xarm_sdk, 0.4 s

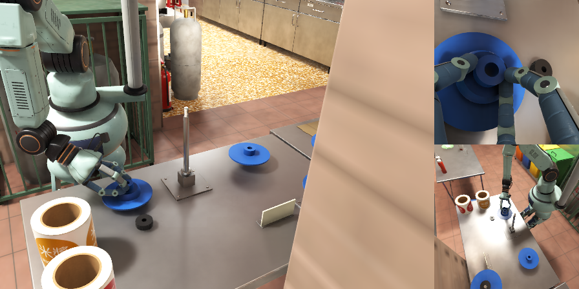R 361 125 60, 25 76 -60, 96 -29 3, 22, tips 0 -45 146, 6 2 147, -6 2 146. Camera 1162 130 659, -82 27 -51, 29 96 4
arm.set_servo_cartesian([361.2, 124.9, 60.4, 177.3, -53.4, 75.3])
arm.set_gripper_position(134)
arm.move_thumb(0.0, -45.1, 146.5)
arm.move_index(6.1, 1.7, 147.0)
arm.move_middle(-5.8, 2.4, 146.3)

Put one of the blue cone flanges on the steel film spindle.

arm.set_servo_cartesian([359.0, 125.9, 60.0, 177.4, -53.4, 75.1])
arm.set_gripper_position(123)
arm.move_thumb(0.0, -34.8, 144.5)
arm.move_index(-10.0, -5.4, 137.9)
arm.move_middle(7.4, -4.7, 138.2)
